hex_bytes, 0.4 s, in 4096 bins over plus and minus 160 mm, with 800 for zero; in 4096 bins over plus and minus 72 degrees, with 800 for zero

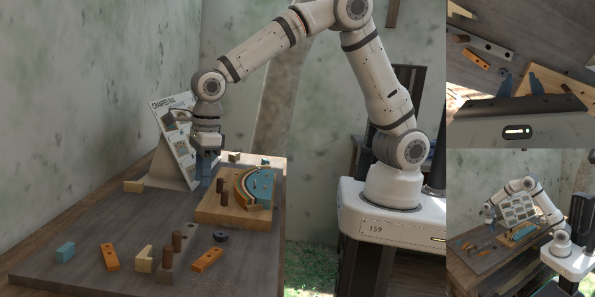R -28 303 870, 0 100 0, -31 0 95, 36. Base. Camera 457, 2 25 97, 100 -7 0

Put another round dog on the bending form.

B0D3897F37F88016A3AD5800800800
